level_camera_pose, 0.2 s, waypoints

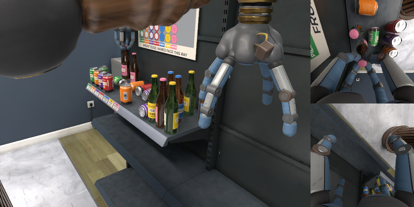R 190 203 469, 0 100 0, -57 0 82, 195, tips 0 -110 179, 109 0 179, 0 109 179, -109 0 179. L -204 243 1601, 0 100 0, -19 0 -98, 19, tips 0 18 178, 18 0 179, 0 -20 179, -20 0 179. Base. Camera 502, 0 38 92, 100 -1 0
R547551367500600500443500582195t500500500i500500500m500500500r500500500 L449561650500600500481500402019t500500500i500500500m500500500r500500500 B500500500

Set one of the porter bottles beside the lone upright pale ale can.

L449544650500600500482500402004t500472481i461500470m500541469r541500469
